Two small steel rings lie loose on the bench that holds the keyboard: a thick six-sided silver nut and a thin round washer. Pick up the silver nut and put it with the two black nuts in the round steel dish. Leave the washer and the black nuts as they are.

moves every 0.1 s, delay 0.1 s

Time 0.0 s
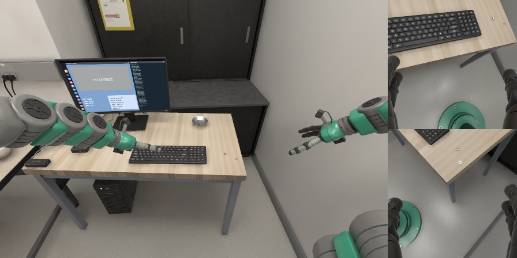C537 R603612378451578540564501577126t500425646i512574647m488574647e619532295 L449620376538577551591478465126t500575645i512426647m488426647e410530290

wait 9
R499500501
R494503504500501499500t500506500i500494500m500494500
R488506508499502498500t500512500i500489500m500489500
R482509512498503497500i500489500m500489500
R478511516498504496500t500510499i500490499m500490499
R472515519498505496500t500507500i500489500m500489500
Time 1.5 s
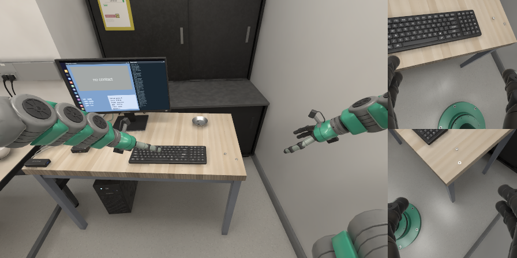C537 R597615382455580540567501574109t500436646i512563647m488563647e612531300 L449620376538577551591478465126t500575645i512426647m488426647e410530290

R469518522498505496500t500506500i500489500m500489500
R467519524498505496500t500505500i500488500m500488500
R468519524499505496500t500506500i500489499m500489499
R468520523499504497500t500507500i500489495m500489495
R469522523499504496500t500508500i500488489m500488489
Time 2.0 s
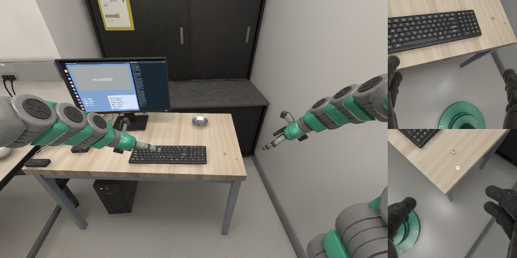C537 R581625393464584540573499569084t500445646i512546646m488546646e598531314 L449620376538577551591478465126t500575645i512426647m488426647e410530290

R468523523498505496500t500509499i500487485m500487485
R469524524498505496500t500509496i500489488m500489488
R470525524498504496500t500509492i500491493m500491493
R472526524499504496500t500509489i500497498m500497498
R473526523499505496500t500512487i500496500m500496500
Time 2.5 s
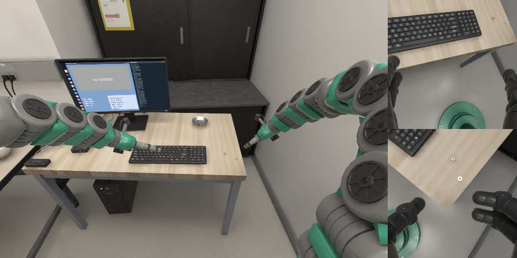C537 R565637405473588539577496563052t500459641i512529631m488529631e580536331 L449620376538577551591478465126t500575645i512426647m488426647e410530290

R474528522499505496500t500511491i500498500m500498500
R475531523499505496500i500499500m500499500
R476532523499505496500t500501503i500495498m500495498
R478533522498505496500t500494503i500499500m500499500
R480534521498504496500t500501499
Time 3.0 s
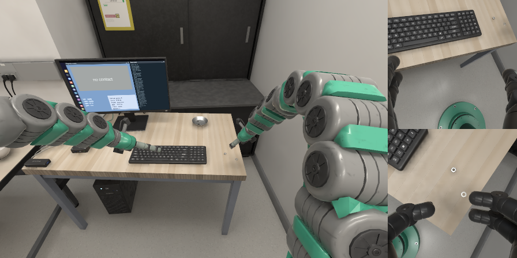C537 R553652417482591538582493557038t500470632i512525630m488525630e562546347 L449620376538577552591478465126t500575645i512426647m488426647e410530290

R484534521499504496500t500509495i500498500m500498500
R487534520499505496500t500517492i500492497m500492497
R491532516499505497500t500502499i500501500m500501500
R494526512500504497500
R496520509500503498500
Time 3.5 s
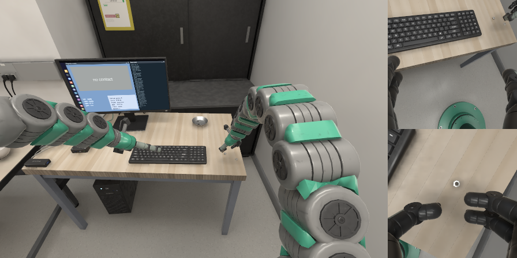C537 R546669427491593535585489551026t500478627i512522629m488522629e549559359 L449620376538577552591478465126t500575645i512426647m488426647e410530290

R498514506
R499507503
hold
R500500500
hold
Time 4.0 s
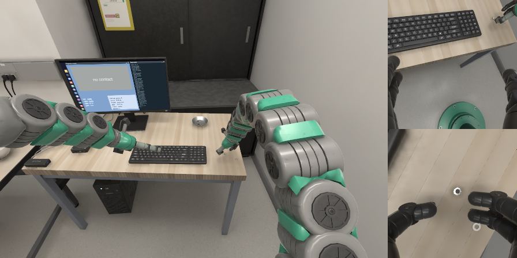C537 R545674429493593536586488549035t500473629i512526630m488526630e548562361 L449620376538577551591478465126t500575645i512426647m488426647e410530290

hold
hold
R500506505500500499500t500505500i500495500m500495500
R501512510
R501517512
R501521511t500503500i500495500m500495500
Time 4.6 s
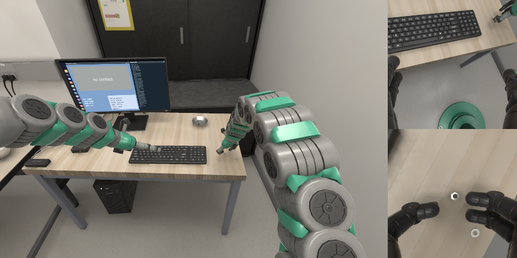C537 R545678432493593535586488549027t500478629i512521630m488521630e547567364 L449620376538577552591478465126t500575645i512426647m488426647e410530290

R500519509
R500515506501501500500t500502500
R500510503t500498500i500500501m500500501
R500507501t500502498i500497499m500497499
R500503500t500501500i500499500m500499500
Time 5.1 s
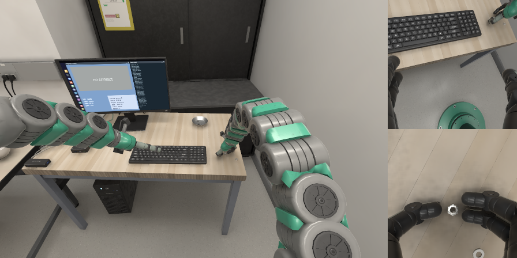C537 R545685435494593536587487548023t500479629i512518631m488518631e548573368 L449620376538577551591478465126t500575645i512426647m488426647e410530290

Rt500503499i500498499m500498499
R500501500t500505499i500496499m500496499
hold
Rt500503499
Rt500502500m500498500
Ri500498500m500498500
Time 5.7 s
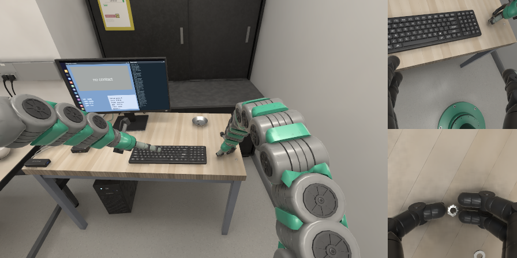C537 R545686435494593536587487548012t500484627i512513629m488514629e548573368 L449620376538577551591478465126t500575645i512426647m488426647e410530290

hold
Rt500501500i500498500m500498500
Rt500502500
Rm500498501
Ri500499500
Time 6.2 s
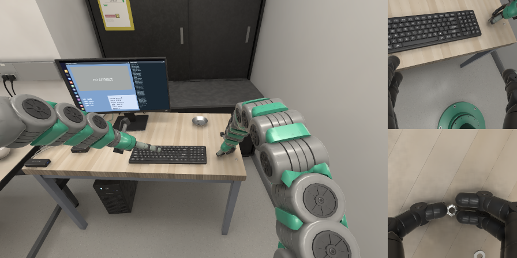C537 R545686435494593536587487548008t500486628i512511629m488512629e548573368 L449620376538577551591478465126t500575645i512426647m488426647e410530290

hold
hold
R500497500t500501500i500499500m500498500
R499492501t500502500
R498485505502500501500
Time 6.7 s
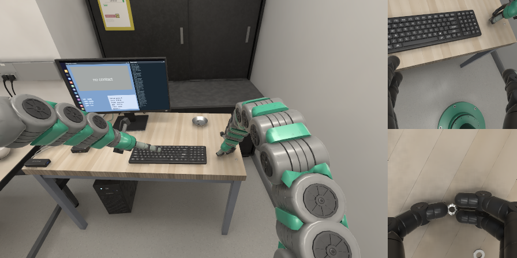C537 R545684435494593536587487548007t500486629i512510629m488511630e547572368 L449620376538577551591478465126t500575645i512426647m488426647e410530290

R497480508504501502500t500501500i500499501
R494477515507502503500
R490475523509502503500
R486476532511502504500
R483478540512502504500t500502500m500498500
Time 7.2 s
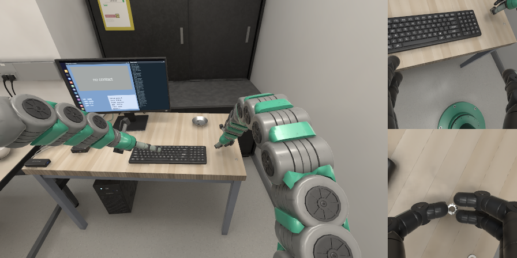C537 R541672445490587547589486544007t500487629i512509630m488511630e547567366 L449620376538577551591478465126t500575645i512426647m488426647e410530290

R480482544511502504500
R480486547511503504500t500502499m500497499
R479490550512503504500t500503498i500498499
R478494550512502504500m500496498
R478495551513502504500
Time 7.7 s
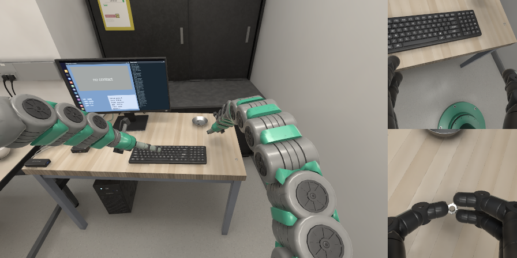C537 R530665470487576563591484538006t500487629i512508630m488511631e543576374 L449620376538577552591478465126t500575645i512426647m488426647e410530290

R478500552512503504500t500503498
R476501553513502504500m500495498
R474505551513502505500
R478507546513502505500
R481510540513502504500
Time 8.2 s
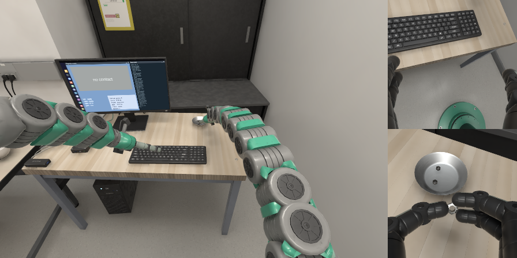C537 R519665496485562577594484530005t500487629i512508629m488511631e538596386 L449620376538577552591478465126t500575645i512426647m488426647e410530290

R485511533513503504500 L500500500
R487510526512503504500
R491510519509502502500
R494506514507501501500
R497506507
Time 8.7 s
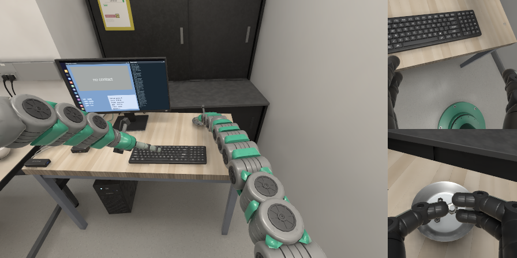C537 R513668509485549586596485525005t500487629i512508629m488511631e533612390 L449620376538577552591478465126t500575645i512426647m488426647e410530290

hold
Rt500502499m500496498
R500500500
R500501501
R498504503i500501501
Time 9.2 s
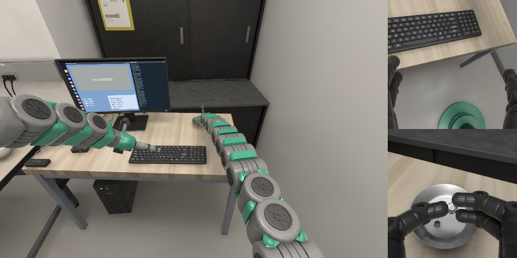C537 R512669510485547587596485524005t500487630i512508629m488511631e532616391 L449620376538577551591478465126t500575645i512426647m488426647e410530290

R497508506
R497513507
R498517506
R499514504
R500515502
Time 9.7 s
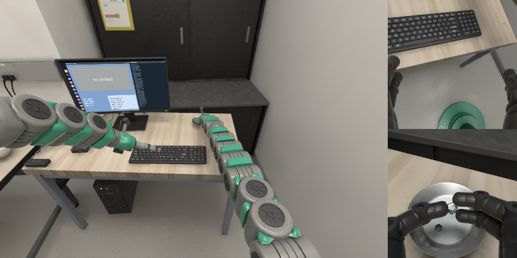C537 R511675513485547587596485525006t500487630i512508630m488511631e531625392 L449620376538577552591478465126t500575645i512426647m488426647e410530290

R500509501
R500504501
R500502500
hold
hold
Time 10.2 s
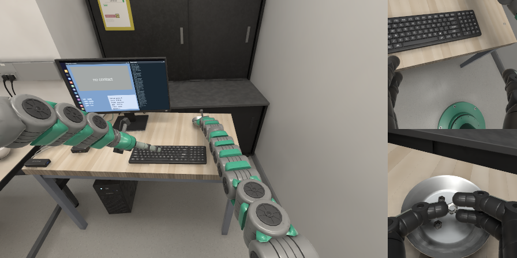C537 R511679513485547587596484524006t500487630i512508630m488511631e531631392 L449620376538577551591478465126t500575645i512426647m488426647e410530290

hold
Rt500501500m500498499
R500501500t500499500m500499500
Ri500501500m500501500
Rt500498500i500502500m500502500
R500499500t500497500i500504500m500504500
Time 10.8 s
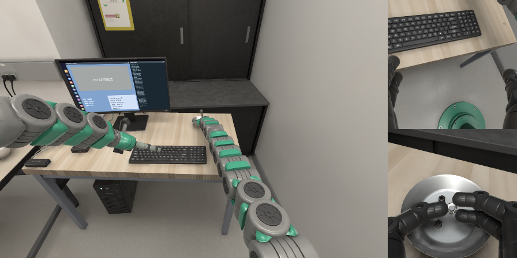C537 R511679513485547587596484524007t500486630i512509630m488511631e531631392 L449620376538577551591478465126t500575645i512426647m488426647e410530290

R500498500t500492500i500510500m500508500
R500495500t500488501i500515501m500513500
R500490500t500484500i500518501m500517500
R500483498t500487501i500515501m500514500
R501476495t500492500i500510500
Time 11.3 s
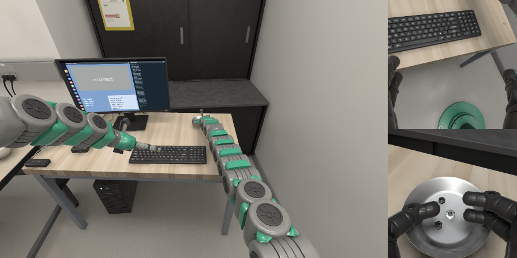C537 R511677513485547587596484524031t500475630i512522631m488523631e531629392 L449620376538577551591478465126t500575645i512426647m488426647e410530290

R502473489
R503468485
R503470478
R504471473t500500499
R505475472
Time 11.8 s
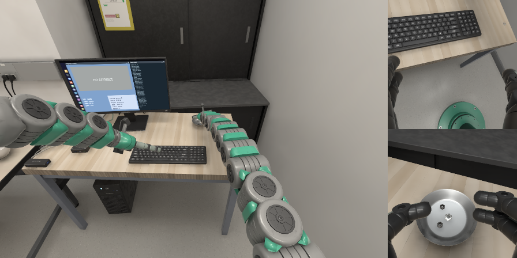C537 R512661505485546588596484524048t500467630i512532631m488532631e532600386 L449620376538577551591478465126t500575645i512426647m488426647e410530290

R505481473
R504487476
R503490481
R502496489
hold
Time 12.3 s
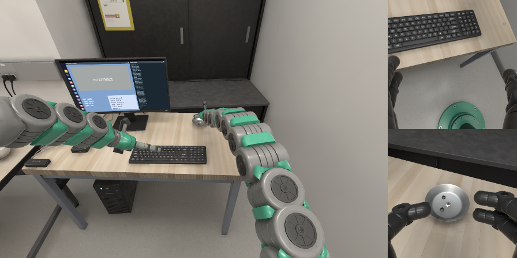C537 R514652493485546588596484524048t500467629i512532631m488532631e533586379 L449620376538577551591478465126t500575645i512426647m488426647e409530290

R499500499
R500501500
hold
hold
hold
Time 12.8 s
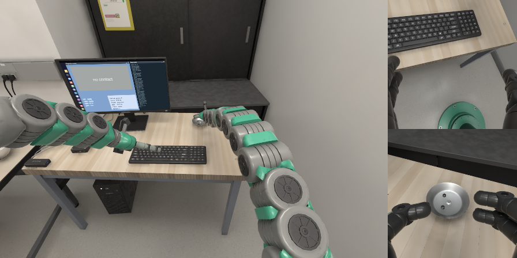C537 R514652493485547587596484524048t500467629i512532631m488532631e533586379 L449620376538577551591478465126t500575645i512426647m488426647e410530290

R500500500
hold
hold
hold
hold
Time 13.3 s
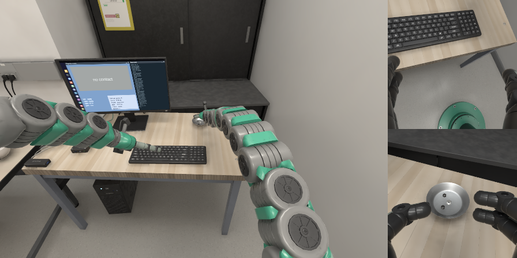C537 R514652493485547587596484524048t500467629i512532631m488532631e533586379 L449620376538577551591478465126t500575645i512426647m488426647e410530290

done
